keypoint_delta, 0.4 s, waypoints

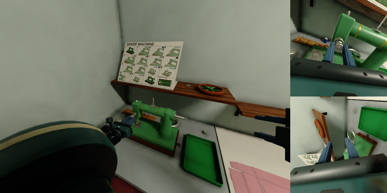R 335 204 205, 16 50 85, -8 86 -50, 37. L -85 388 458, 42 1 91, 90 -14 -42, 22. Base. Head 44 27. Camera 1359, 0 46 89, 100 0 0

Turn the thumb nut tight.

R500500500 L500500500491502504509498496 B500500500 E500500
